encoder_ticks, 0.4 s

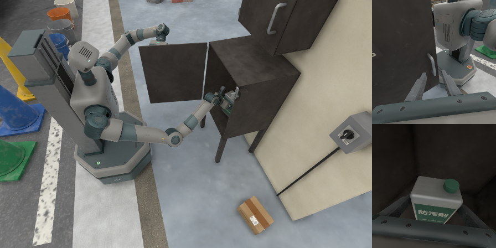R joints 61 5 -37 66 -154 61 13, 928 -17 504, 76 30 -57, 37 -93 0, 128. L joints 75 70 -54 108 -33 97 -68, 409 294 674, -40 -72 -57, -87 48 1, 50. Torso joints 207. Camera 415 -891 1522, 11 58 -80, 98 -19 1
2739,2106,1632,2804,297,2741,2191,128,2904,2849,1429,3274,1671,3152,1278,50,207

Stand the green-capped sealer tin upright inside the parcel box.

2664,2194,1643,3080,297,2891,2264,128,2904,2849,1429,3274,1672,3153,1278,50,207
